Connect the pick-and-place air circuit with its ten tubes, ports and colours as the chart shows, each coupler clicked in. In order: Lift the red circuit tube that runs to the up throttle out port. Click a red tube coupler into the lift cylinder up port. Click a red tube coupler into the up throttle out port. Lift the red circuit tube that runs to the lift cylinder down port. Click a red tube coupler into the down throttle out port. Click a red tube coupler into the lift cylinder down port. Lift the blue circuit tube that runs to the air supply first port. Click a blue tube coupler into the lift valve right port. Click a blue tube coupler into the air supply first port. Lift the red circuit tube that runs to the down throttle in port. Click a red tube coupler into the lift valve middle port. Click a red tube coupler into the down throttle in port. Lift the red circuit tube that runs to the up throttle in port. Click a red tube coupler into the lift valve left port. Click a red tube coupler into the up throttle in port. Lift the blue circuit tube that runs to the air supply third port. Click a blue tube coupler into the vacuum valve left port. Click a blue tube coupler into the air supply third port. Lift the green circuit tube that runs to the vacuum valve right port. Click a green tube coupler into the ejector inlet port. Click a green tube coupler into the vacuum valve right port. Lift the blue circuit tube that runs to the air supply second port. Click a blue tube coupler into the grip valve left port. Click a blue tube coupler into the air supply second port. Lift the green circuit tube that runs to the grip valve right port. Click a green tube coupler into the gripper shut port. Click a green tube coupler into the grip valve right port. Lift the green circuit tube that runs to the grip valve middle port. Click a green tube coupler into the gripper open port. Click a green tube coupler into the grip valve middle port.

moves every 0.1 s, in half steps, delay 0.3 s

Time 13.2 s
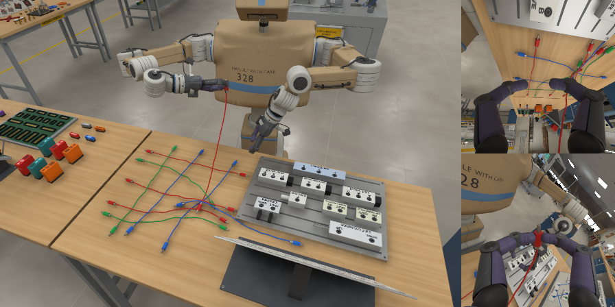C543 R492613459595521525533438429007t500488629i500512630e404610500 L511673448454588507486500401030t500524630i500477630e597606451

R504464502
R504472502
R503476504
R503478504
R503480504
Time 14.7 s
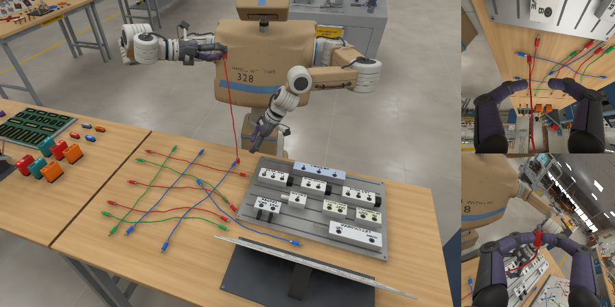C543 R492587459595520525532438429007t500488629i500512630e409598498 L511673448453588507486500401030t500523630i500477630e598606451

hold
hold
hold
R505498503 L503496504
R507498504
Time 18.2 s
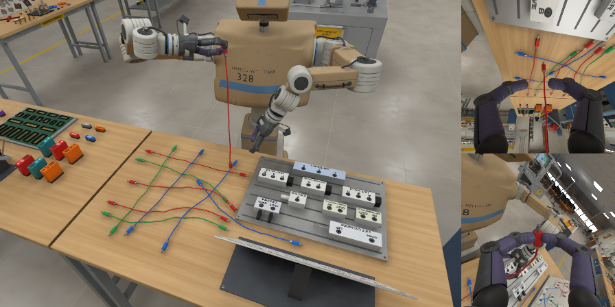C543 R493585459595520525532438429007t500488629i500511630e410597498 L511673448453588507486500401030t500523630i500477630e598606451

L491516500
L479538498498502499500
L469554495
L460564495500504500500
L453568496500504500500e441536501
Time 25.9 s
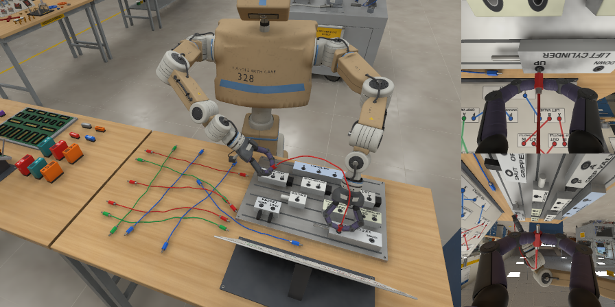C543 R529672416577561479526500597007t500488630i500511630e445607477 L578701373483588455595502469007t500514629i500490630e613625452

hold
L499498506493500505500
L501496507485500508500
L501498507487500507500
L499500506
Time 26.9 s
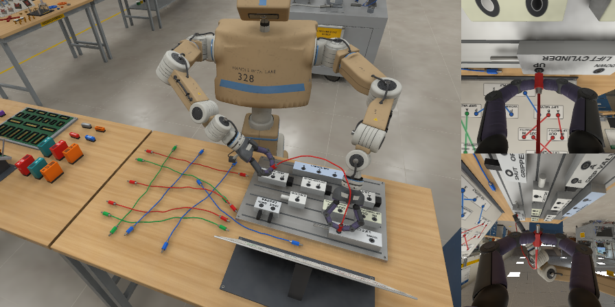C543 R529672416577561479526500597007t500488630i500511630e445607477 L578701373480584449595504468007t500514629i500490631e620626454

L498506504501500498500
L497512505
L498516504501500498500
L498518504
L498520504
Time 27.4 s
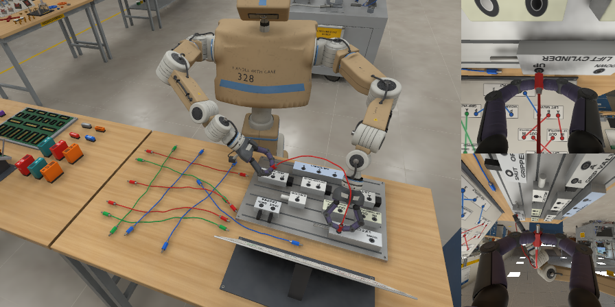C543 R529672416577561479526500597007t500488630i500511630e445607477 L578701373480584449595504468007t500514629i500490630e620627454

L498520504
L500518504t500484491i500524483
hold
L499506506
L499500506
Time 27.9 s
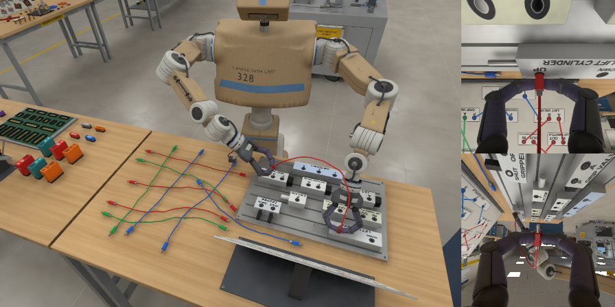C543 R529672416577561479526500597007t500488630i500511630e445607477 L578704373480584450595503468007t500514629i500490629e618628454

L501496507
L501494507
L499492506
L499494506
hold
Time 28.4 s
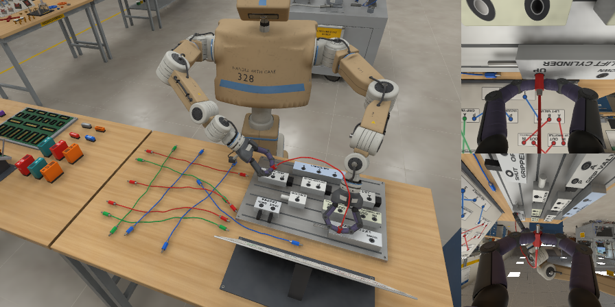C543 R529673415577561479526500597007t500488630i500511630e445607477 L578703373480584450595503468007t500514630i500490630e619628454

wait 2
Lt500492495i500514492
Lt500500499i500501500
Lt500502500i500498500
Lt500504500i500496500
Lt500510500i500488500
Lt500510500i500487500
Lt500504500i500491500
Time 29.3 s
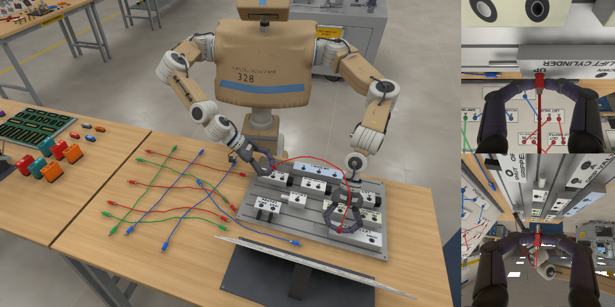C543 R529672416577561479526500597007t500488630i500511630e445607477 L578703373480584450595503468011t500516630i500489631e619628454

hold
hold
hold
Li500501500
hold
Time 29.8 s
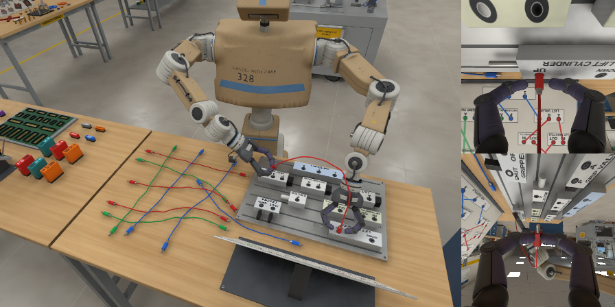C543 R529672416577561479526500597007t500488630i500511630e445607477 L578703373480584450595503468031t500524630i500476631e619628454

L502484510e499488497
L506466523
L517450542499500502500
L528446559500500509500
L539444572501500516500
L544448581502500523500
L524450584503500524500
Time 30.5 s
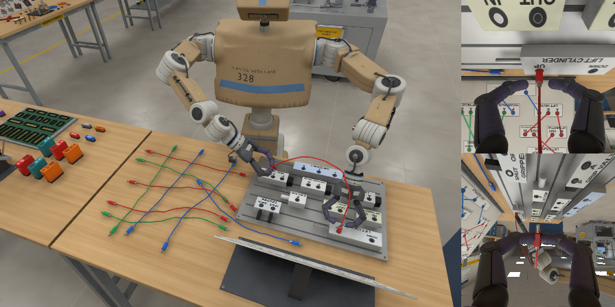C543 R529672416577561479526500597007t500488630i500511630e445607477 L580696379479584449595504468030t500524630i500477631e630623458

L495446585503500524500
L464444578506502523500
L443446567509502522500
Rt500514490i500477483e505504498 L429448560510502521500e500482500
L420450556511502522500
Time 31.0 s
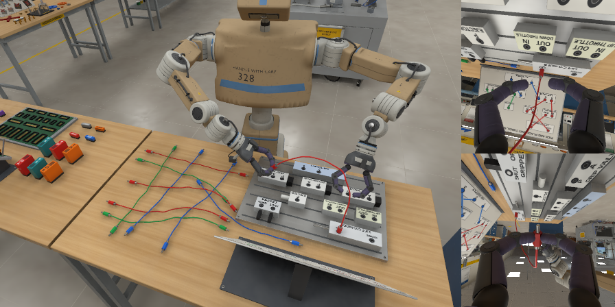C543 R529672416577561479526500597007t500488630i500511630e445607477 L585682400463578450592524470030t500524630i500477631e651620474

L415452551512502520500
L415454547513502518500
L411456542514504516500
L407460537516504517500
L403468527517502515500e448486457
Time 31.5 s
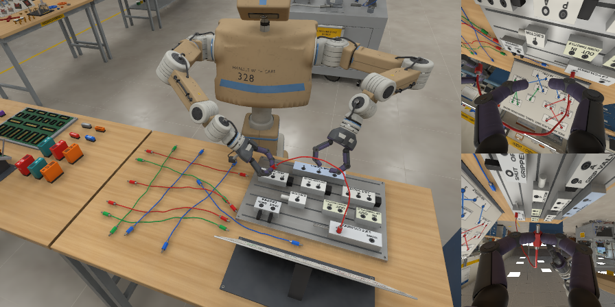C543 R529672416577561479526500597007t500488629i500511630e445607477 L566669415449575457586543472030t500524630i500477631e648616471

L404478512516502513500e433486455
L418492494513502509500
L439506478
L462510478502500501500
L482504491500500500500
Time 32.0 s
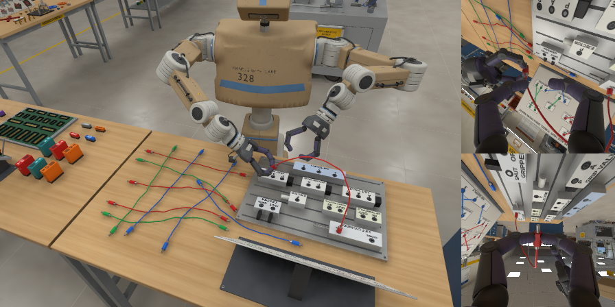C543 R529672416577561479526500597007t500488629i500511630e445607477 L541662422439573469579557478030t500524630i500477631e633613460

hold
L501498503
hold
L494504499
L485512494501500503500
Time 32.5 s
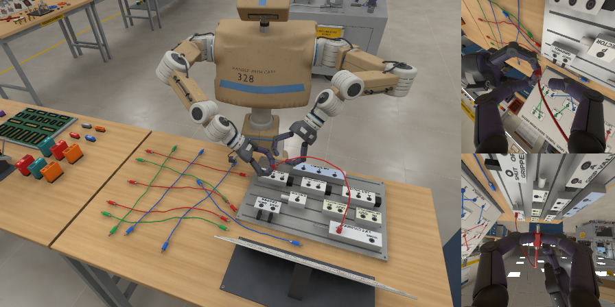C543 R529672416577561479526500597007t500488629i500511630e445607477 L534663418438573471578559479030t500524630i500477631e628614457

L478520491
L476522490499500502500
L478522491499500502500
L480516494
L487510498
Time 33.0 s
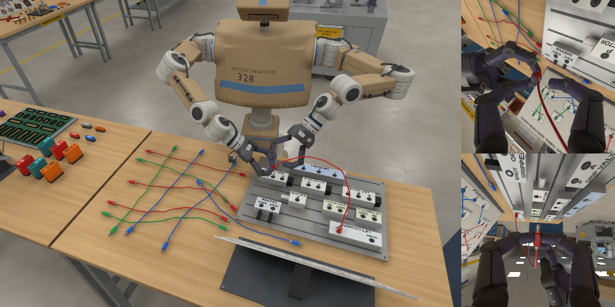C543 R529672416577561479526500597007t500488629i500511630e445607477 L531667416437572472577560479030t500524630i500477631e625617456

hold
hold
L498496504
hold
Lt500495500i500505500
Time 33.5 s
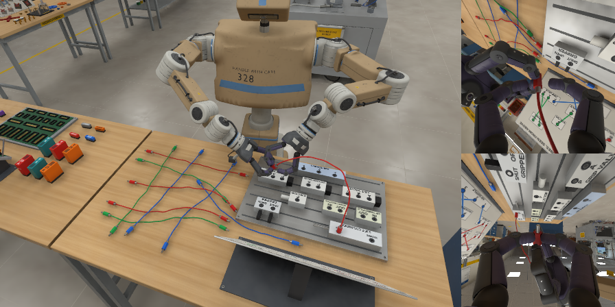C543 R529672416577561479526500597007t500488629i500511630e445607477 L528671414436572472577560479030t500524630i500477631e623619455

hold
Li500505500
Lt500497500i500505500
Li500505500
Lt500497500i500505500
Lt500497500i500505500
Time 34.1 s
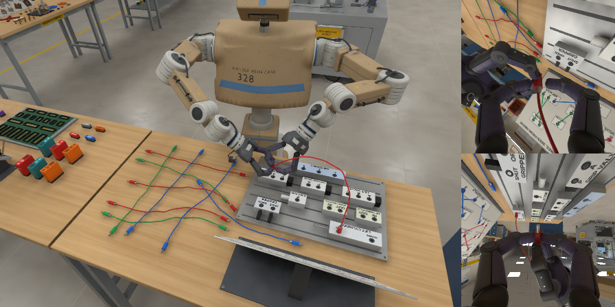C543 R529672416577561479526500597007t500488629i500511630e445607477 L527671415436571472577560479019t500519630i500483631e623619455

L499498502t500496500i500500499
Lt500496500
Lt500498498i500506497
Li500508497
Lt500499498
Lt500497498i500507497
Lt500496498i500507497
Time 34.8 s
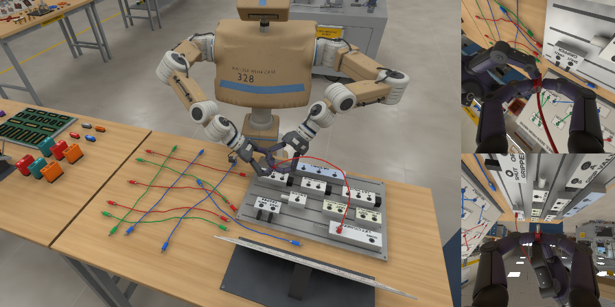C543 R529672416577561479526500597007t500488629i500511630e445607477 L527671414436571472577561479009t500514629i500488630e623619455

Lt500495498i500508497
Li500509496
Lt500494497i500510495
Rt500508495i500487492 Li500511495
Rt500499500i500499500 Lt500493496i500512494
Rt500498500i500502500
Rt500496500i500504500 Lt500492496i500513493
Rt500491501i500509500
Rt500493500 Lt500491495i500515492
hold
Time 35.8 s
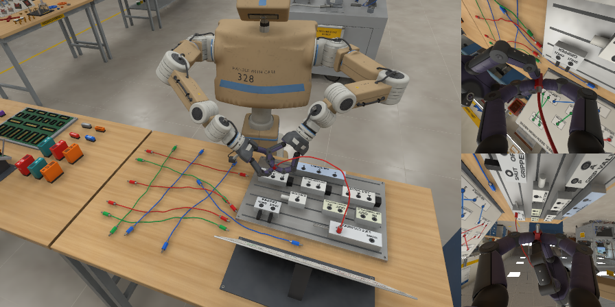C543 R529672416577561479526500597010t500486630i500512630e445607477 L528671414436572472577560479008t500514629i500489630e623619455

Lt500490494i500516490
hold
Lt500489494i500517489
hold
Lt500488493i500519488
R487500507
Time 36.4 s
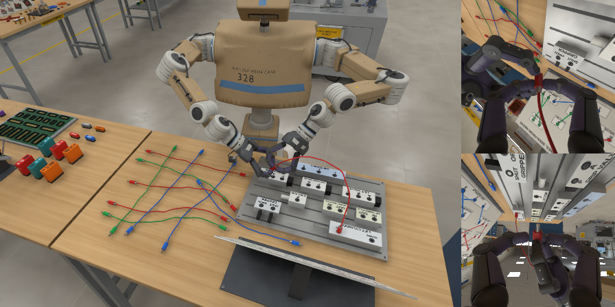C543 R529672416577561479526500597026t500478630i500520630e445607477 L527671414436571472577560479007t500513630i500489630e623619455

R469506513 Lt500487492i500520486
R446496517501500503500e453498512 L509494500
R426476522501500507500 L530488493497502496500i500521485
R412468527503502513500 L556490486494506490500t500486491i500522484
R405474528507502517500 L579500482490512484500
R398484528508502520500e450468533 L595512477489514478500t500485491i500523483
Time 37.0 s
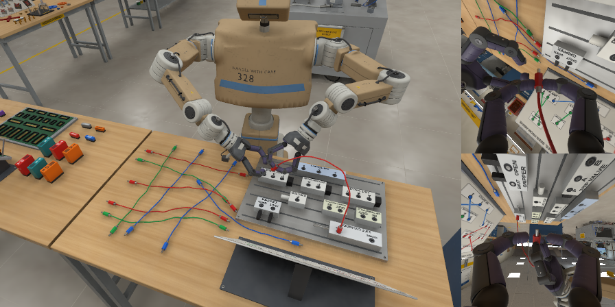C543 R518671419575562479527500596026t500478630i500520630e436604480 L530670413437572471577560478007t500513630i500489630e625618456

R397492530508502520500e450482533 L599518474488514476500
R397494530508502520500e457482532 L597520473488514476500t500484490i500525482
R395496529508502520500e461482532 L600522472488516476500
R397498530508502520500e469482529 L599522474488516476500
R395500529507502522500e469488529 L600526475488514476500
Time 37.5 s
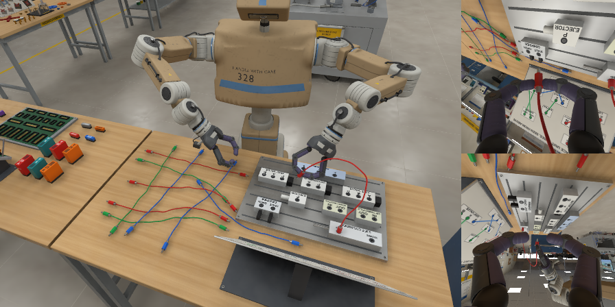C543 R491668426564575481530499596026t500478630i500520630e421596490 L555674406447580470583542463007t500513630i500489630e635615461

R397500530509502522500e474494525 L599526474488514476500
R397500530510504521500e476494524 L597528473488514476500
R398502528508504520500e483492520 L595530472488514476500
R396502528507502522500e486494518 L595532472486516475500
R397502530509502522500e489500512 L583534473487514477500
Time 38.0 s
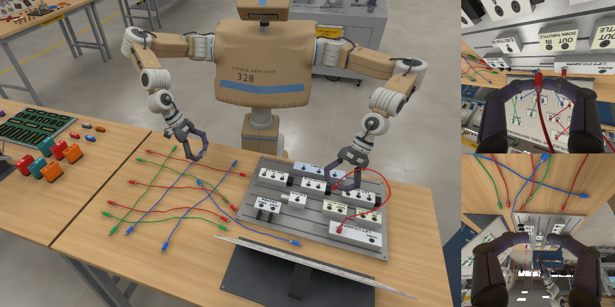C543 R463669434549586485532498595026t500478630i500520630e411593499 L582682398460586468583519447007t500513630i500489631e641614465

R396504532509502522500e487504511 L569538475489512478500i500525481
R397506530507504522500e492502507 L545538478492508485500
R398506528507504522500e494504504 L517538484496504491500
R397506530507502522500 L501528489
R398506528508502520500
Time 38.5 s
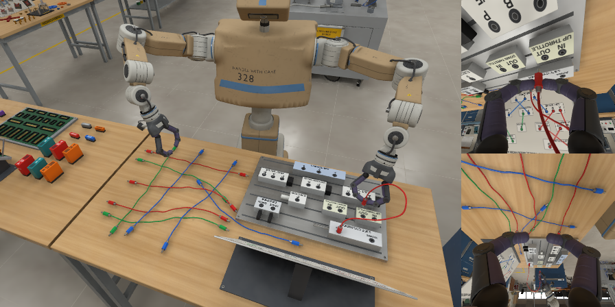C543 R436671442532594489535499594026t500478630i500520630e406593505 L602692390472589463577498437007t500513630i500489631e642617466

R397506530509504522500
R400508529509504522500
R400512529507504522500
R398514528507504522500
R413522525506502519500
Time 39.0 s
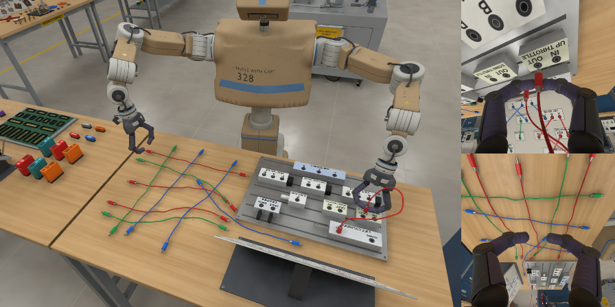C543 R408673450515599495538499592026t500478630i500520630e404592507 L603696389474589463577496436007t500513630i500489631e641618465

R435534518503502515500
R461530511502502510500
R483514507502500505500
hold
L501498503
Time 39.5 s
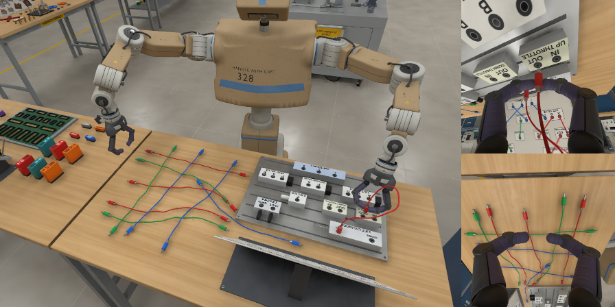C543 R388681455502600500540500592026t500478630i500520630e403596506 L603696389474589463577496436007t500513630i500489631e641618465

hold
hold
Lt500485490i500525480
R505496503 L502498501
hold
hold
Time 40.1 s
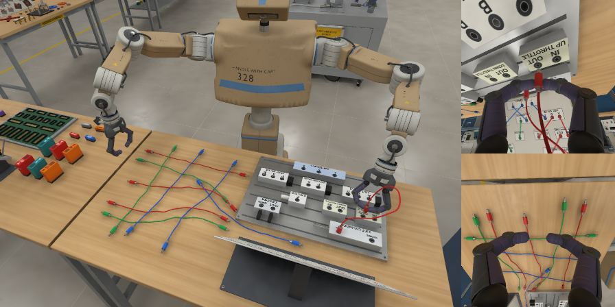C543 R387681455501600500540500592026t500478630i500520630e403596506 L603696389474589463577496436007t500513630i500489631e641618465

L501496503
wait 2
L501502503502500505500
L499508502503500511500
L497510501
L497508501501500503500
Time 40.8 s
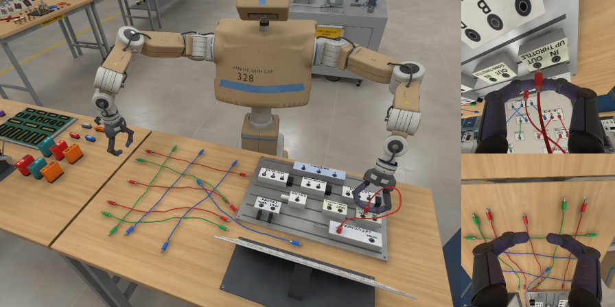C543 R388681455501600500540500592026t500478630i500520630e403596506 L603697388472589463577498436007t500513630i500489631e641619465

L499506502
L499504502
L499504502
L501506503
hold
